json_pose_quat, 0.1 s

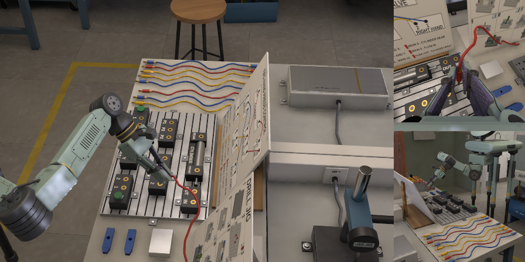R 735 22 138, 61 -30 -74, -42 -91 2, 12. Base. Camera 859 -942 1199, -2 73 -68, 100 2 -2
{"arm": {"position": [0.735, 0.022, 0.138], "rotation": [0.086, 0.910, -0.198, 0.353], "gripper": 0.012}, "base": [0.000, 0.000, 0.000]}

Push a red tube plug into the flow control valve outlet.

{"arm": {"position": [0.740, 0.041, 0.139], "rotation": [0.063, 0.871, -0.105, 0.477], "gripper": 0.000}}
